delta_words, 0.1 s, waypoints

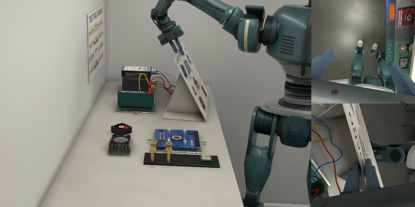R 128 431 1972, 50 86 -8, 85 -51 -12, 11. L 606 326 1259, 0 100 0, -93 0 37, 110. Base. Camera 678, 1 33 95, 100 -3 0

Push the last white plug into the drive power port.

R near 1 tipaway 1 open 29 L right 0 B500500500
